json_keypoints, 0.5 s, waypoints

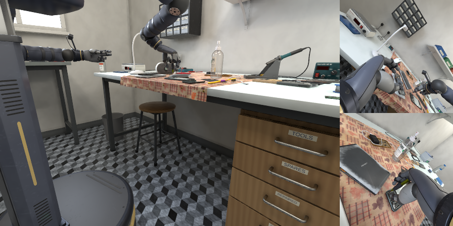R 587 -162 818, 9 -13 -99, 49 -86 16, 23, tips 15 28 125, 24 66 125, 6 66 125, -10 40 66, -21 39 60. L 470 230 905, 29 -96 0, -96 -29 0, 35, tips 15 -22 124, 24 -72 125, 6 -72 125, -10 -40 66, -22 -39 59. Base. Camera -283 -670 856, 82 49 -29, 52 -86 0
{"right": {"points": [576.0, -146.3, 936.2, 576.5, -143.9, 814.3, 597.4, -180.6, 821.2], "thumb": [14.7, 27.8, 124.8], "index": [24.0, 65.6, 125.2], "middle": [6.5, 65.7, 125.0], "ring": [-9.8, 39.9, 66.1], "little": [-21.5, 38.6, 59.8]}, "left": {"points": [435.3, 344.3, 904.5, 444.1, 221.6, 904.5, 496.6, 237.6, 904.6], "thumb": [15.4, -22.1, 124.1], "index": [23.6, -72.0, 125.2], "middle": [6.0, -71.9, 125.3], "ring": [-9.7, -39.9, 65.7], "little": [-21.6, -38.5, 59.3]}, "base": [0.0, 0.0, 0.000]}

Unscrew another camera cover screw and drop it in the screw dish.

{"right": {"points": [576.2, -147.7, 930.4, 579.2, -151.2, 809.6, 593.3, -175.9, 814.1], "thumb": [14.8, 35.3, 124.1], "index": [24.0, 57.8, 125.3], "middle": [6.5, 57.2, 125.1], "ring": [-9.9, 39.8, 66.0], "little": [-21.2, 38.6, 59.9]}, "left": {"points": [436.3, 344.0, 904.1, 445.2, 221.3, 904.0, 497.4, 237.2, 904.1], "thumb": [15.6, -23.0, 124.4], "index": [23.6, -71.5, 125.2], "middle": [6.0, -72.0, 125.3], "ring": [-9.8, -39.9, 65.7], "little": [-21.4, -39.0, 58.7]}, "base": [0.0, 0.0, 0.001]}
